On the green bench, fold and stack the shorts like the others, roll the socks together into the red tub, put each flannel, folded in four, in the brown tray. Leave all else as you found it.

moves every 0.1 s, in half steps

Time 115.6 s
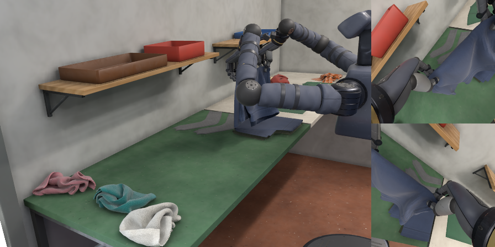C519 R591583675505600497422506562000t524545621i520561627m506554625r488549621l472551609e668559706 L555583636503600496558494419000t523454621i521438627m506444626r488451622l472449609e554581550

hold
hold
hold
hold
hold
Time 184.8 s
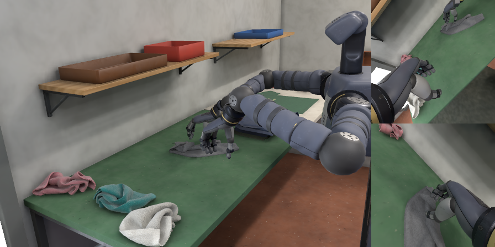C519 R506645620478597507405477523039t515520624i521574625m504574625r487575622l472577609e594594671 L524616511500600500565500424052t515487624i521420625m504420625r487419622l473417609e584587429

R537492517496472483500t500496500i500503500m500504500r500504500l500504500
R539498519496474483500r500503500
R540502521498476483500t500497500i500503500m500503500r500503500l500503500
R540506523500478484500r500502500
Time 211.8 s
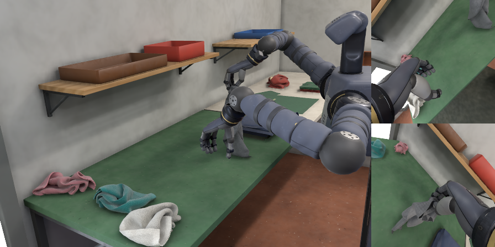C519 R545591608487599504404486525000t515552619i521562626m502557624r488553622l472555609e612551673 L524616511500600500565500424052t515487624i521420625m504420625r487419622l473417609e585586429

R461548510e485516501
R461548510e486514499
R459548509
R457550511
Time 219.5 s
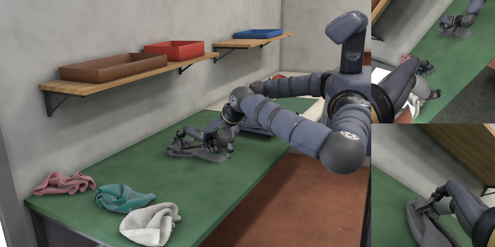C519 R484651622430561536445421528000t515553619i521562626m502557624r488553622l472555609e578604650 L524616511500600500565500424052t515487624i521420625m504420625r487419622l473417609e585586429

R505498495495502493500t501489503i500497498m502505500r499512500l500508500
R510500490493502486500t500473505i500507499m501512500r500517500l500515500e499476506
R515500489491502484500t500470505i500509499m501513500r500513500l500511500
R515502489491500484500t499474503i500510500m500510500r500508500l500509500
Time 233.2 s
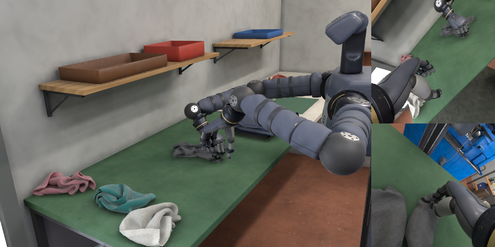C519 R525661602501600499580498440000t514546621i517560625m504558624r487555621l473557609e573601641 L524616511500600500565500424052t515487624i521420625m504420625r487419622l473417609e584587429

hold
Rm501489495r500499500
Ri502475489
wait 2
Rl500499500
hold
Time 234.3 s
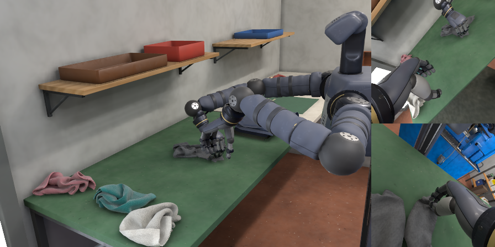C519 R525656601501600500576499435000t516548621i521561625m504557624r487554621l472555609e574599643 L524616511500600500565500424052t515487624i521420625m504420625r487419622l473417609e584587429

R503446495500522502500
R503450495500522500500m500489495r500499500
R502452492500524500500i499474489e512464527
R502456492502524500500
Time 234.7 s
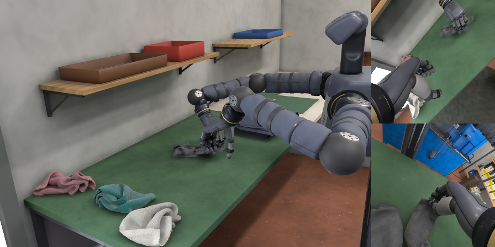C519 R526646600501600500566500425000t516548620i521561625m504556624r487553621l472555609e577593650 L524616511500600500565500424052t515487624i521420625m504420625r487419622l473417609e584587429

R504458493502524500500t505531480
R504458491500526500500l500499500
R504460491498528500500i500473488
R504462491498528500500r500499500
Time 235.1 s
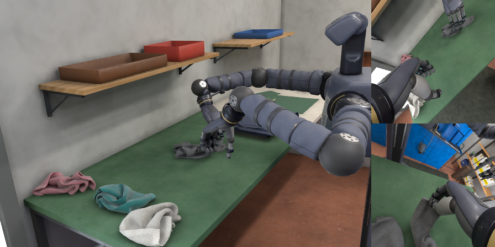C519 R527635598500600500548500412000t516548621i520561626m503556624r487553621l472554609e580588655 L524616511500600500565500424052t515487624i521420625m504420625r487419622l473417609e584587429

R507464489500528500500
R507462487500528500500m501489495
R507462487500530500500t506530480e519468523
R509464488498530500500m502488495e519468523
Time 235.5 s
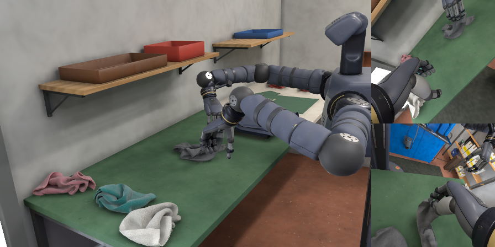C519 R528627596500600501528500404000t515550620i523557625m503557625r487552621l472554609e583584660 L524616511500600500565500424052t515487624i521420625m504420625r487419622l473417609e584587429

R509464488498532500500e523466524
R509464486500534500500e524466522
R511462486500534500500
R511462486500534500500
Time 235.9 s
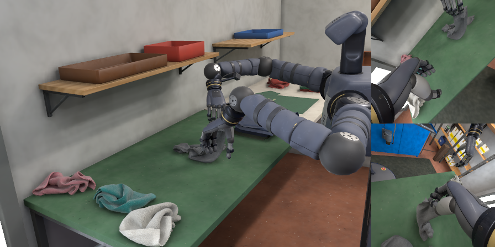C519 R531619593500600500504500400000t515550620i523557625m504557625r487552621l472554609e588577664 L524616511500600500565500424052t515487624i521420625m504420625r487419622l473417609e584587429

R513462487500534500500
R513462487500534500500
R515460489500536500500
R515458489500538500500
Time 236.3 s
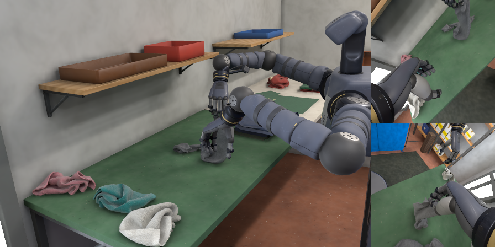C519 R533611591500600500482500402000t515550620i523557625m504557625r487552621l472554609e593571668 L524616511500600500565500424052t515487624i521420625m504420625r487419622l473417609e584587429

R514464491500532500500l500499500e527454508
R510480494500518500500
hold
hold
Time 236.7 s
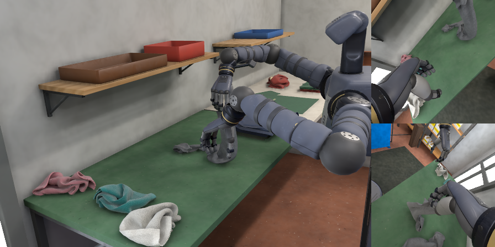C519 R536604589500600500464500407000t515550620i523557625m504557625r487552621l472553609e596565669 L524616511500600500565500424052t515487624i521420625m504420625r487419622l473417609e584586429

hold
hold
R509482496500516500500
R516464493500532500500
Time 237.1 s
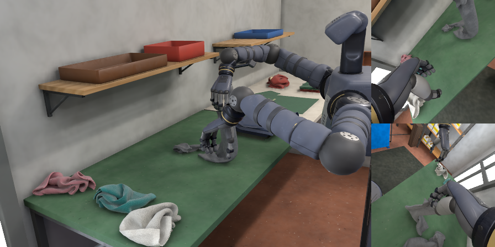C519 R536603589501600500460500408000t515550620i523557625m504557625r487552621l472553609e597563669 L524616511500600500565500424052t515487624i521420625m504420625r487419622l473417609e585587429

R522454493500538502500
R524456493500536500500
R522458493500536500500
R522462495500536500500e535446491
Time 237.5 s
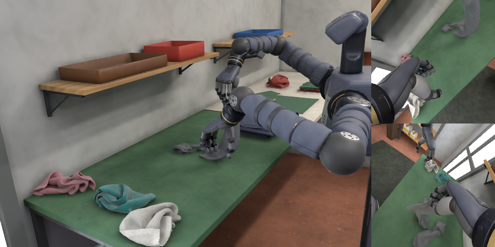C519 R541593588500600500437500423000t515550620i523557625m504557625r487552621l472553609e604554669 L524616511500600500565500424052t515487624i521420625m504420625r487419622l473417609e585586429

R522464495500536500500e536444487
R524464495500536500500
R524468495500534500500
R524472495500534500500
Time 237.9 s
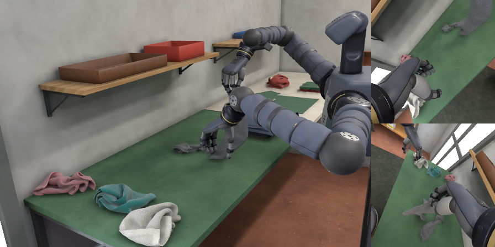C519 R546585587500600499419500442000t515550620i523557625m504557625r487552621l472553609e611544667 L524616511500600500565500424052t515487624i521420625m504420625r487419622l473417609e584587429

R522476495502534500500
R522480493500532500500
R522482495500530500500e530460478
R521482497500530500500m500487493
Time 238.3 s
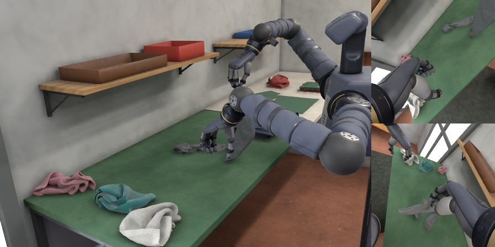C519 R551580586499600500407499463000t515550620i523557625m504558626r487552621l472553609e617536664 L524616511500600500565500424052t515487624i521420625m504420625r487419622l473417609e584587429

R523484497502530502500
R523486497502528502500
R521486497500528502500
R521488497500528502500m502487494
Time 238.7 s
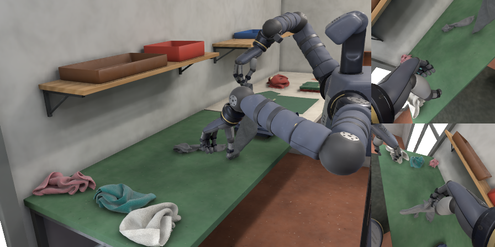C519 R555577585498600500401498483000t514551620i522555625m502558625r487552621l472553609e622529659 L524616511500600500565500424052t515487624i521420625m504420625r487419622l473417609e584587429

R521490497500526502500
R521490499500524500500e516482483
R521492499502524500500e505490489
R521494499502524502500e495496493
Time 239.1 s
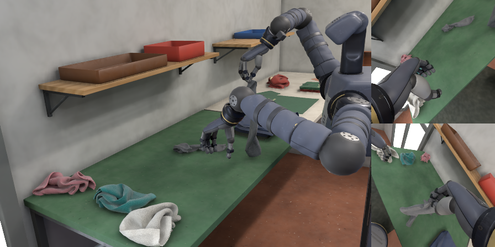C519 R560574585497600500400497502000t514551620i523555625m503558625r487552621l472553609e625526656 L524616511500600500565500424052t515487624i521420625m504420625r487419622l473417609e584587429

R519494498500522502500e495496493
R519494498500522500500e503492488
R521496499500522500500e501492488
R521496499500522502500e494496490
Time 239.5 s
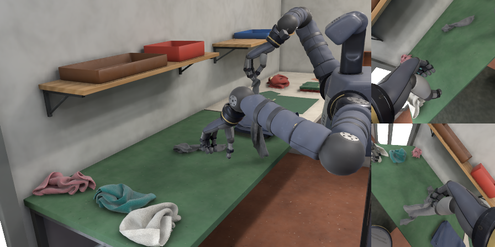C519 R565572585496600501402496519000t514551620i523555625m503558625r487552621l472553609e625525654 L524616511500600500565500424052t515487624i521420625m504420625r487419622l473417609e584587429

R511500498502514500500
R502502500
R500502500500500500500
hold
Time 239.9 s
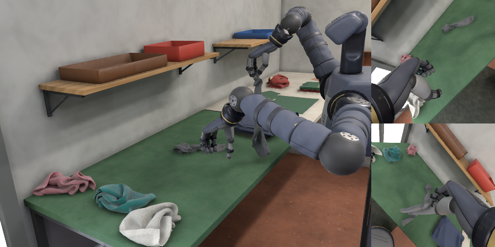C519 R566572585495600501403495525000t514551620i523555625m503558625r487552621l472553609e624525653 L524616511500600500565500424052t515487624i521420625m504420625r487419622l473417609e584587429

hold
hold
B495500500
B483500500
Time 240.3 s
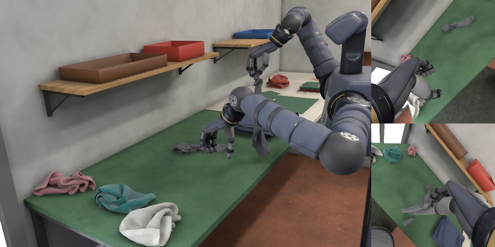C519 R566572585495600501403495525000t514551620i523555625m503558625r487552621l472553609e625525653 L524616511500600500565500424052t515487624i521420625m504420625r487419622l473417609e585587428

B468500500
R511498496 B457500500
B456500501
B465500500
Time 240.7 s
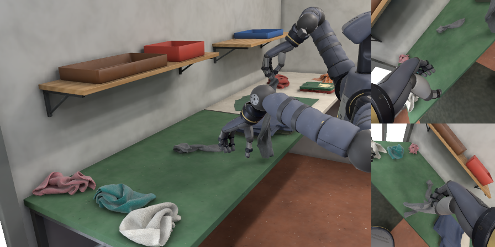C519 R584572585494600500403495525000t514551620i523555625m503558625r487552621l472553609e639524647 L542615510499600499565500424052t515487624i521420625m504420625r487419622l473417609e602587424

B481500500
B495500507
B501500524
L494506499 B501500541
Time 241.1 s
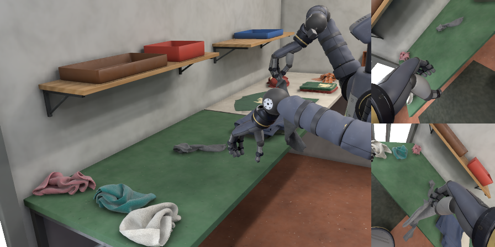C519 R586572577495600502403495523000t514551620i523555625m503558625r487552621l472553609e638522640 L545616503500600501566501425052t515487624i521420625m504420625r487419622l473417609e613588419

R506498510 L506496508 B500500552
B500500558
L501502515 B500500549
B501500528
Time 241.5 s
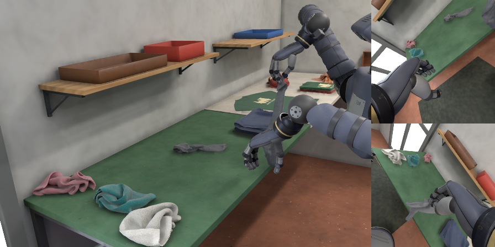C519 R583571559495600502400494507000t514551620i523555625m503558625r487552621l472553609e627524639 L554617479500600502577501437052t515487624i521420625m504420625r487419622l473417609e630587413

L497496530
R504502517 L503496515
R505500495
hold
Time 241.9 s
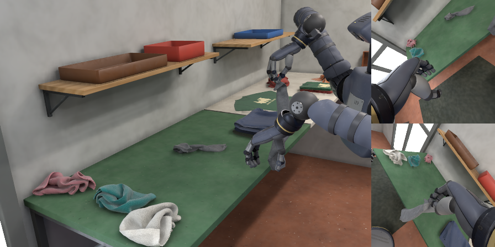C519 R582572564495600500400495506000t514551620i523555625m503558625r487552621l472553609e625525641 L555615482499600500578500438052t515487624i521420625m504420625r487419622l473417609e630587413

hold
hold
hold
hold
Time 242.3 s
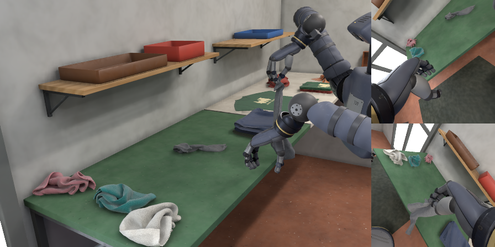C519 R582572563495600500400495506000t514551620i523555625m503558625r487552621l472553609e626525641 L555616482500600500578500438052t515487624i521420625m504420625r487419622l473417609e630587413

hold
hold
hold
hold
